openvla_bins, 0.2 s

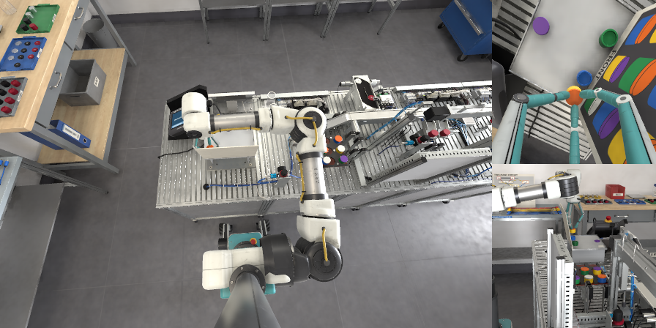R -168 -79 913, 0 36 93, 7 93 -36, 21, tips 0 -16 198, 15 9 199, -15 10 199. Camera 978, 0 -36 -93

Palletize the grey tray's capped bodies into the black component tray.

162 125 128 128 128 128 35 128 127 128 129 129 129 128 128 128
